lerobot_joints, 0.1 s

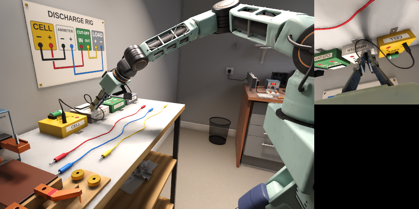R joints -122 -70 -114 101 -121 36 72, 714 -126 72, 70 -4 -71, 5 100 0, 11. Torso joints 352. Base. Camera 251 452 298, 30 -91 -30, -95 -32 2
{"j1.pos": -122.5, "j2.pos": -69.7, "j3.pos": -114.3, "j4.pos": 101.5, "j5.pos": -121.2, "j6.pos": 36.1, "j7.pos": 71.6, "grip.pos": 8, "t1.pos": 352.5, "forward.pos": 0.0, "left.pos": 0.0, "turn_left.pos": 0.0}

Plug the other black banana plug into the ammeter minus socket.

{"j1.pos": -122.5, "j2.pos": -69.7, "j3.pos": -114.3, "j4.pos": 101.4, "j5.pos": -121.2, "j6.pos": 36.1, "j7.pos": 71.6, "grip.pos": 22, "t1.pos": 352.5, "forward.pos": 0.1, "left.pos": 0.0, "turn_left.pos": 0.0}
